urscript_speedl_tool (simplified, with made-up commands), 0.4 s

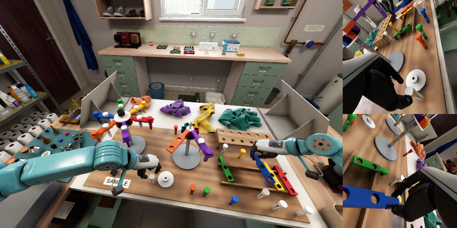R 381 512 307, 5 98 18, -84 -6 54, 0, tips 12 36 123, 25 58 125, 7 44 64. L -83 524 231, 0 100 0, -89 0 -46, 18, tips 14 -24 124, 15 -70 125, 7 -44 74. Base. Head 8 41. Camera 630, 0 65 76, 100 0 0

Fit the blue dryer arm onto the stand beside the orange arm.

right: speedl(in_tool([0.000, 0.083, -0.080, 0.05, 0.02, 0.70]), a=5)
right: rq_move(255)
right: set_thumb([0.007, 0.001, 0.000])
right: set_index([-0.001, -0.002, -0.001])
right: set_middle([0.000, 0.003, -0.002])
left: speedl(in_tool([0.000, 0.000, 0.000, 0.00, 0.00, 0.00]), a=5)
left: rq_move(208)
left: set_thumb([0.000, 0.000, 0.000])
left: set_index([0.000, 0.000, 0.000])
left: set_middle([0.000, 0.000, 0.000])
set_base([0.000, 0.000, 0.000])
set_head([0.00, 0.00])
